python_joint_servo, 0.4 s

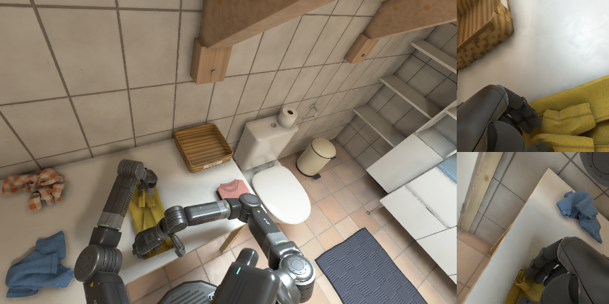R joints 64 15 -75 105 66 -67 -5, 358 103 28, 0 -2 -100, 4 100 -2, 26, tips 15 26 124, 21 67 125, 4 67 125, -12 68 122, -28 69 110. L joints 71 7 -51 56 58 -83 -38, 610 43 45, 1 30 -95, -31 91 28, 20, tips 15 -30 124, 21 -64 125, 4 -64 125, -13 -65 122, -28 -67 109. Torso joints 249. Base. Camera 108 147 994, 45 -46 -76, -48 -85 23
right.servo_j([1.117, 0.268, -1.304, 1.837, 1.151, -1.169, -0.095])
right.gripper.move(0.026)
right.move_thumb(0.015, 0.026, 0.124)
right.move_index(0.021, 0.067, 0.125)
right.move_middle(0.004, 0.067, 0.125)
right.move_ring(-0.012, 0.068, 0.122)
right.move_little(-0.028, 0.069, 0.110)
left.servo_j([1.242, 0.118, -0.892, 0.973, 1.004, -1.448, -0.657])
left.gripper.move(0.020)
left.move_thumb(0.015, -0.030, 0.124)
left.move_index(0.021, -0.064, 0.125)
left.move_middle(0.004, -0.064, 0.125)
left.move_ring(-0.013, -0.065, 0.122)
left.move_little(-0.028, -0.067, 0.109)
torso.move(0.249)
base.move(0.000, 0.000, 0.000)

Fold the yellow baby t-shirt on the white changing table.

right.servo_j([1.151, 0.255, -1.327, 1.827, 1.164, -1.243, -0.082])
left.servo_j([1.221, 0.149, -0.853, 1.029, 1.024, -1.433, -0.623])
left.gripper.move(0.026)
left.move_thumb(0.015, -0.027, 0.124)
left.move_index(0.021, -0.067, 0.125)
left.move_middle(0.004, -0.067, 0.125)
left.move_ring(-0.013, -0.067, 0.122)
left.move_little(-0.028, -0.070, 0.109)
